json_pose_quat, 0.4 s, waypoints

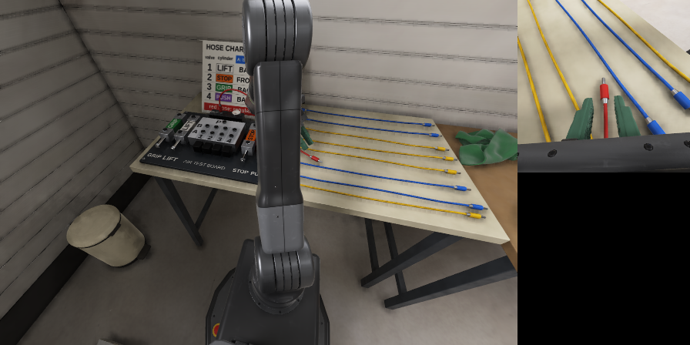R 478 -29 53, -34 -68 -64, -89 45 0, 26. Base. Head 13 48. Camera -92 18 506, 65 15 -74, 23 -97 0
{"arm": {"position": [0.478, -0.029, 0.053], "rotation": [0.359, 0.477, -0.771, 0.221], "gripper": 0.026}, "base": [0.000, 0.000, 0.000], "head": [0.228, 0.839]}

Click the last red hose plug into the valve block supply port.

{"arm": {"position": [0.461, -0.062, 0.021]}}
